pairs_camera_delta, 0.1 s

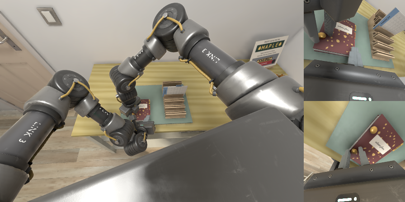R -108 74 679, 0 54 84, 59 -68 44, 26. L -21 95 666, 22 -41 89, 95 -10 -28, 0. Base. Head -20 57. Camera 1455, 0 -54 -84

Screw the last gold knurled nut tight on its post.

R: position x=+0 y=+0 z=+1 rotation rx=+0.0 ry=-16.5 rz=-25.7 | L: position x=+0 y=+2 z=+4 rotation rx=-0.6 ry=-0.1 rz=+0.2 | base forward=+0 left=+0 turn_left=+0.0
